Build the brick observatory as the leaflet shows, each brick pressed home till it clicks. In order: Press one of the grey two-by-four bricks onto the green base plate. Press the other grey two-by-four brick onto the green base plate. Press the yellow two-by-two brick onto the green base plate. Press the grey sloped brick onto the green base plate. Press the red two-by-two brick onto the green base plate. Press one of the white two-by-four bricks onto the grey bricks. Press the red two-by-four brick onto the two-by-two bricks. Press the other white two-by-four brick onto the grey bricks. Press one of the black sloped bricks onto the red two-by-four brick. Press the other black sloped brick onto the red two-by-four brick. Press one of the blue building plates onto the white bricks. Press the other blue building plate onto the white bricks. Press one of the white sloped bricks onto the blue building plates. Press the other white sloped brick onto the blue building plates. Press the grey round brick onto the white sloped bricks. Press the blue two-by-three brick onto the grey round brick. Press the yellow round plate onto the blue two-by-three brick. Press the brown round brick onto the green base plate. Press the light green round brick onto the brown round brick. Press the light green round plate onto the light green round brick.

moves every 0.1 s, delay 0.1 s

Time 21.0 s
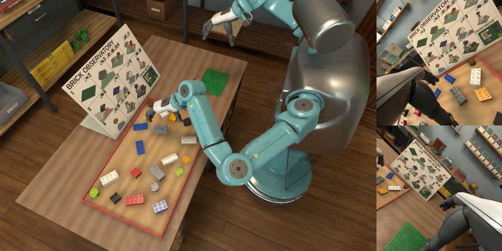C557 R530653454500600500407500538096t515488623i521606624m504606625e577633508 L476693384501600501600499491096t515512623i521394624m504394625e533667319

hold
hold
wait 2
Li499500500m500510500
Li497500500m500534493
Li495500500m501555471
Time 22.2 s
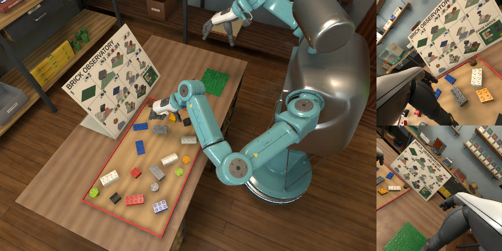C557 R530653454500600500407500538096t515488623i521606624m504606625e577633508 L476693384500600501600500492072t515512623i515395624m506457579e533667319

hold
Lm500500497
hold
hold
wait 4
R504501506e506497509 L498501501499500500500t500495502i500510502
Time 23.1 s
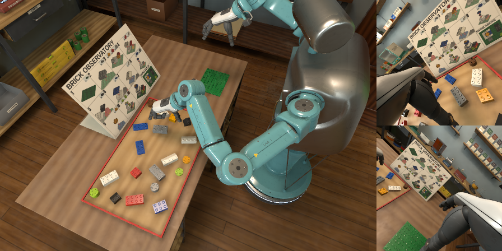C557 R530653454500600500407500538096t515488623i521606624m504606625e577633508 L476693384500600501600500492072t515512623i515395624m506457575e533667319

R509503514500501500500e513492518 L496502502499499500500t500489502
R515505524500502500500e521490526 L494501504t500489501i500509501
R520507532500502500500e529489533 L492500505500498500500t500490500i500505500
R525509541500502500500e540488540 L489500506500497500500t500497500i500504500
R529510546500503500500e549487541 L488502506500497501500i500501500
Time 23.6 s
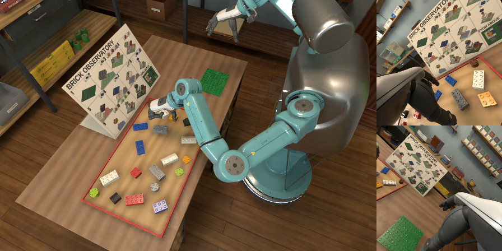C557 R539656467499600500408499540096t515488623i521606624m504606625e590628522 L473694386501600500600499494052t515499625i515407625m506457575e531668323

R531510548500503499500e550495539 L489505506500497501500t500496500i500505500m500500499
R530510548500503499500e547508537 L492510504t500499500i500502500m500499500
R529510548500503499500e545516534 L494513504500498500500t500498500i500503500
R530510548500503499500 L495514503i500499500
R530510548500503499500 L497513502
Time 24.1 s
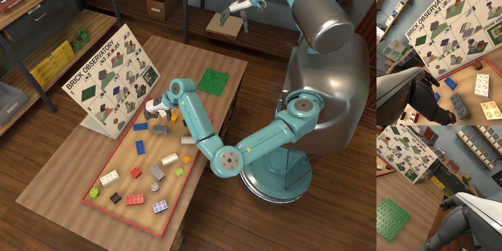C557 R555661493500600500411500545096t515488623i521606624m504606625e616632541 L468698388500600500600500498049t516497625i515410625m506456574e529669326

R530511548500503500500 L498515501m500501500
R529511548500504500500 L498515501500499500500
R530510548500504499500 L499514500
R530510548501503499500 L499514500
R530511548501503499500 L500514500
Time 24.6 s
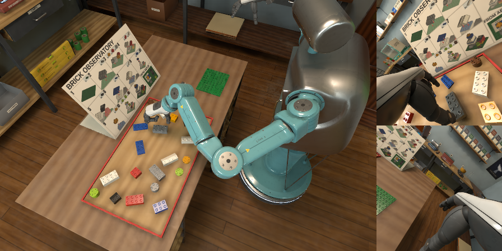C557 R571667518500600500414500550096t515488623i521606624m504606625e644647549 L467706388500600500600500499049t515497625i515410626m506457574e529672326

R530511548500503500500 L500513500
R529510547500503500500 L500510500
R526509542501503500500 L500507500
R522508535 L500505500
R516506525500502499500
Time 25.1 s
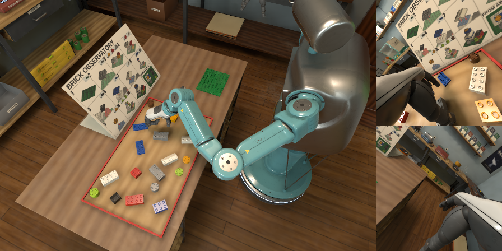C557 R585672540500600500416500554096t515488623i521606624m504606625e669657545 L467711388500600500600500499049t515497625i515410626m506457574e530674326

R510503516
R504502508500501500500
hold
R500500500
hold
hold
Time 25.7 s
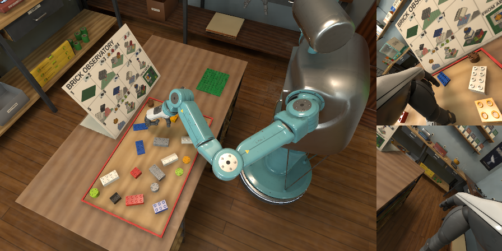C557 R588673544500600500417500555096t515488623i521606624m504606625e672659543 L467711388500600500600500499049t515497625i515410626m506457574e530674326

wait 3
L501498495500501500500
L503496489500502500500
L506496480500503500500
L509497474500504500500
L509499471500505500500
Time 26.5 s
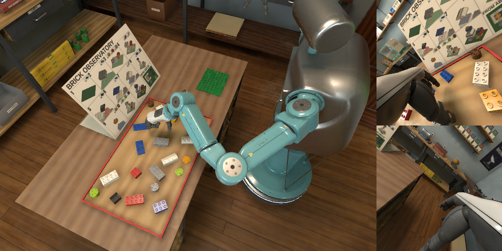C557 R588673544500600500417500555096t515488623i521606624m504606625e672659543 L470710381500600500600500495049t515497625i515410626m506457574e534673319

L508500473500505500500
L506502481
L503503490500502500500
L501503497
hold
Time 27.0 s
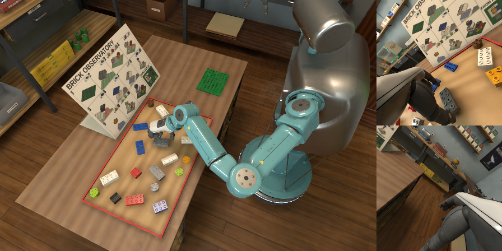C557 R588673544500600500417500555096t515488623i521606624m504606625e672659543 L472710372499600500599501489049t515497625i515410626m506457574e540670311

hold
hold
L499502499500500499500
L498505499500501499500
L498510499
L499514500
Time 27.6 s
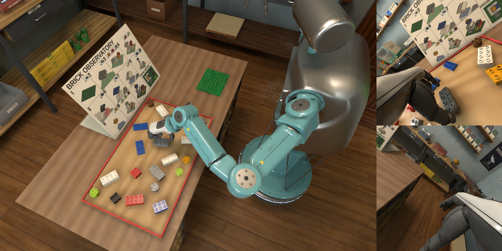C557 R588673544500600500417500555096t515488623i521606624m504606625e672659543 L472713372501600500599499489049t515497625i515410626m506457574e540671311

L500512500
L500508500t500499500i500502500
L500505500t500494500i500508500
L500503500t500490500i500512500
Lt500490500i500511500
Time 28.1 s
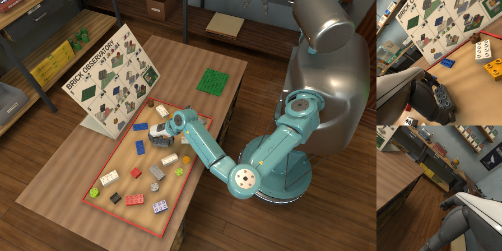C557 R588673544500600500417500555096t515488623i521606624m504606625e672659543 L472717372500600500599499489041t516493625i515416626m506457574e541672311

Lt499500500i499500500
Lt500496500i500506500m500500499
Lt500488499i501513499m500500497
Lt501482499i502519498
Lm500500497
Lt501480498i502520497m500500497
Lm500500497
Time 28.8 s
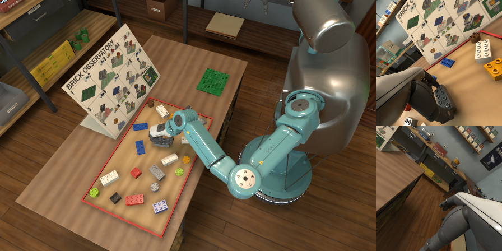C557 R588673544500600500417500555096t515488623i521606624m504606625e672659543 L472717372500600500599500489039t515491625i515419626m506457570e541672311

Lm500500497
L500498500501500500500m500500497
L500494500
L501487501500501500500m501500497
L503478504500502500500
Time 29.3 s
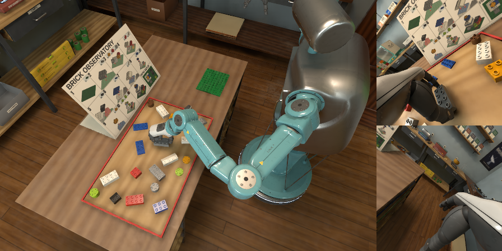C557 R588673544500600500417500555096t515488623i521606624m504606625e672659543 L472714372500600500599500488039t515491625i515419626m506457566e541671311

L508477511500507500500m500500497e498491500
L515483521500514500500
L520492529500518500500
L522497532500520500500m500498499
L522499531500520500500
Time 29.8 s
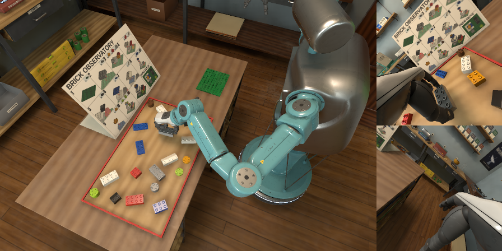C557 R588673544500600500417500555096t515488623i521606624m504606625e672659543 L480707383500600500594500465039t515491625i515419626m506456563e539670312

L522500531500520500500
L522500531501520500500
L522500531501520499500
L522500531500520499500
L522500532500520500500
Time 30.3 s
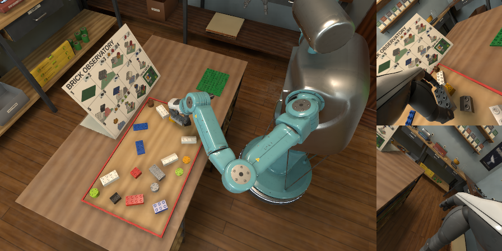C557 R588673544500600500417500555096t515488623i521606624m504606625e672659543 L491707399500600500575500434040t515491625i515419626m506455563e536672316

L522500531500520500500e490502513
L521500530500520500500e489501514
L521500531500520500500
L522500532501520499500
L522500531501519499500
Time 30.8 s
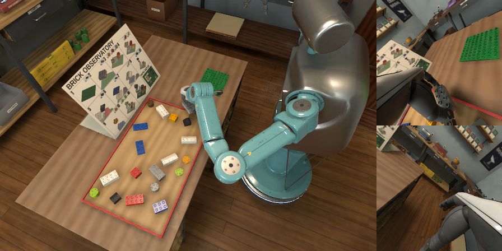C557 R588673544500600500417500555096t515488623i521606624m504606625e672659543 L503707416500600500546500411040t515491625i515419626m506455563e530674325

L522500530500519500500
L521500531500520500500
L521500531500520500500
L522500531500520500500
L522500531500520500500
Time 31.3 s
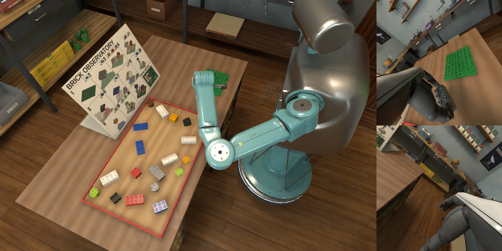C557 R588673544500600500417500555096t515488623i521606624m504606625e672659543 L515707432500600500512500401040t515491625i515419626m506455563e524677339

L522500531501520499500
L522500531501519499500e492500532
L522500531500519500500t502481498i501519497
L521501531500520501500
L520506528500518500500
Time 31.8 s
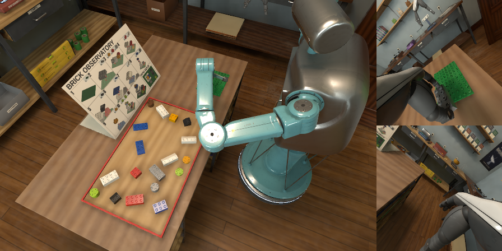C557 R588673544500600500417500555096t515488623i521606624m504606625e672659543 L526707448500600500475500403040t516492625i515419625m506455563e521677357

L517512524501515500500
L512516516501511500500
L506516508
L501511502
L500505500500500500500
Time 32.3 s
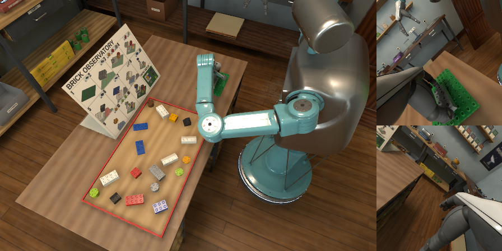C557 R588673544500600500417500555096t515488623i521606624m504606625e672659543 L532714455500600500460500408040t516492625i514419625m506455563e521681365

hold
hold
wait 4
L497502500499501500500t500480498
L494504500499502501500
L495503501
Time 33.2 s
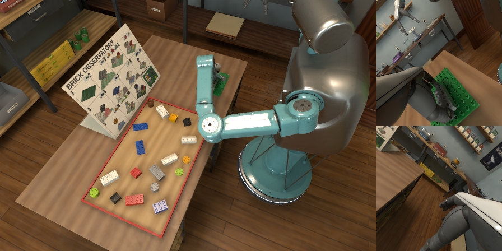C557 R588673544500600500417500555096t515488623i521606624m504606625e672659543 L531715455500600499459500409040t516492625i514419625m506455563e521682365

L498502501
hold
L500502501
L500503502
L499504502
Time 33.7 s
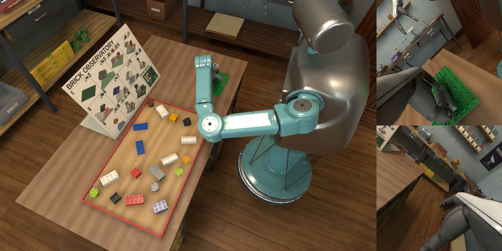C557 R588673544500600500417500555096t515488623i521606624m504606625e672659543 L530716456500600499458499409040t516492625i514419625m506455563e522682366

L499505501
L500505500
L500504499
hold
hold
Lt499480498
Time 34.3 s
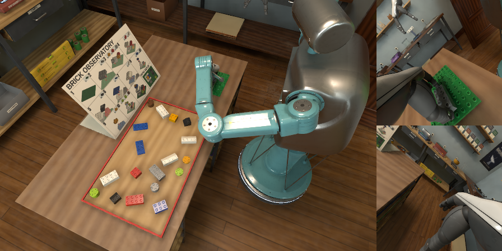C557 R588673544500600500417500555096t515488623i521606624m504606625e672659543 L530717456500600500459499409040t515492624i514419625m506455563e522683366

hold
L500506499t500472496i504526495
L500510499t501470495i504528494
L499513499t501469495i504529494
L500516499t500469495i503528494
L500517499t502469495i503528494
hold
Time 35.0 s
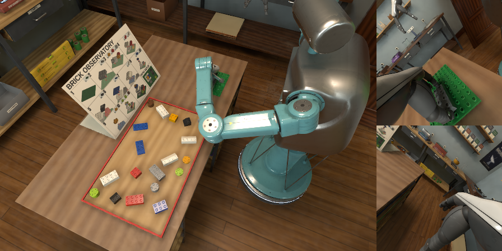C557 R588673544500600500417500555096t515488623i521606624m504606625e672659543 L530718456499600501459500409040t516492624i515420625m506455563e522683366

hold
L499507498t500484499i501514498
L499501498498501498500t499500500i500500501
L500499499t500501500i500499500
Lt500502500
L500499499t500502500i500499500
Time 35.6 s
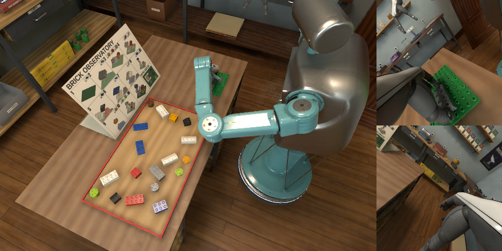C557 R588673544500600500417500555096t515488623i521606624m504606625e672659543 L530718456501600499458499409043t516494624i515417625m506455563e522683366

L500497500t500503500i500498500
L500491500t500505500i501493500m500501504
L499484498500499500500t499502500i500494500m500502507
L495479489500496500500t499499500m500502507
L489478478500493500500t500499500i500497500m500501507e497486477
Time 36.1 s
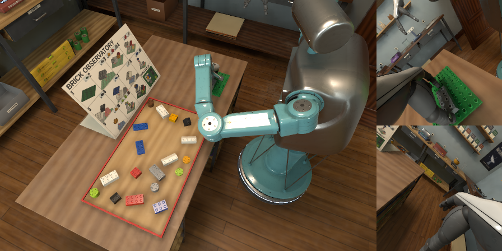C557 R588673544500600500417500555096t515488623i521606624m504606625e672659543 L529713455501600499459499409049t515498624i515411625m506456568e521680365

L482482465500490500500m500500505
L478489455500488500500i500499500
L476496450500486500500
L475499449500486500500
L475500450500486499500
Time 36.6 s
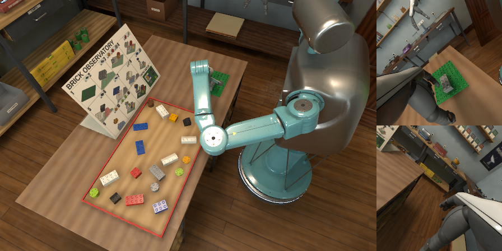C557 R588673544500600500417500555096t515488623i521606624m504606625e672659543 L519706434500600500479500402049t515497624i515409625m506457574e524677341

L475501450499486499500
L475501450499485500500e519490458
L475500449499485500500e522488458
L475500449500486500500
L475500450500486500500
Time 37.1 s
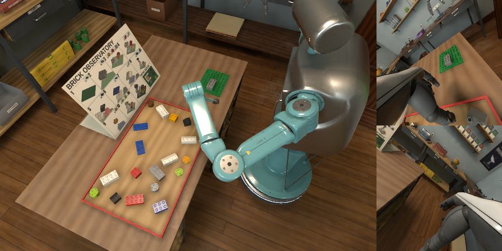C557 R588673544500600500417500555096t515488623i521606624m504606625e672659543 L506706408501600500505500400049t515497624i515409625m506457574e534673319

L475501450500486500500
L475501450499486500500
L475500449499485500500
L476500449500485500500
L475500450500485500500
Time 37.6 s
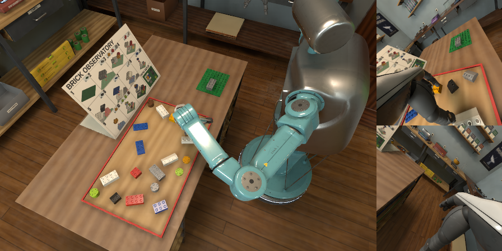C557 R588673544500600500417500555096t515488623i521606624m504606625e672659543 L492706382501600500531500405049t515497624i515409625m506457574e546667305

L475500450499486500500
L475500450499486500500
L475500450500486500500
L475501450500485500500
L476502450499486500500
